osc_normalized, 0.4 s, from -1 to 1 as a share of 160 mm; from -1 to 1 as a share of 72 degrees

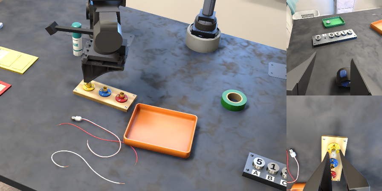R 311 -247 46, 1 -1 -100, -99 -14 -1, 23. L 297 334 105, 83 -37 -42, -48 -86 -19, 75. Camera 1079 53 705, -74 -15 -66, -25 97 6

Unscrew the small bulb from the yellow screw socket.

[-0.007, 0.014, -0.001, 0.007, -0.011, -0.694, 0.39, 0.000, 0.000, 0.000, 0.000, 0.000, 0.000, -1.00]
